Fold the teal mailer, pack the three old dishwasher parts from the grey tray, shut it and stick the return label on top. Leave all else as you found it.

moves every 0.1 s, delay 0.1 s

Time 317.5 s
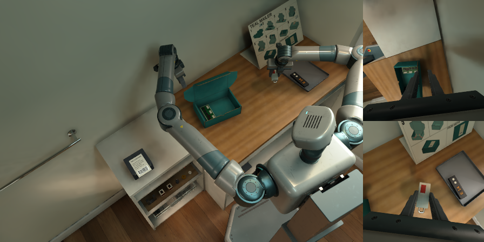C556 R604832538500595532600500500037e686761498 L476804512519598508455501589030e466753422

R423499439499473500500e448495516
R422499441499475501500e440495515
R419501447499479501500e431499514
R415502457499485501500e419500511
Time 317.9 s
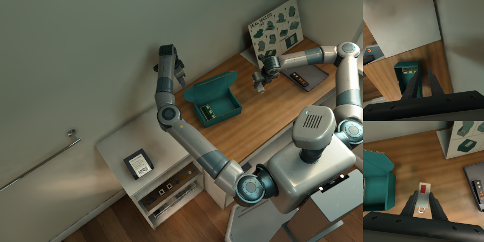C556 R578832520492595530596500528037e668759504 L476804512519598508455501589030e466753422

R411504465500490500500
R408505471500494500500
R407506474500496501500
R408507476500497501500
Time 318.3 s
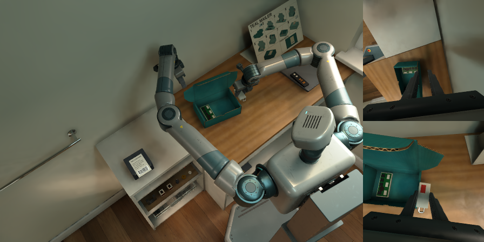C556 R548834511490595528593499537037e639760506 L476805512519598508455501589030e466753422

R420517479
R440535484
R463550491
R482557496
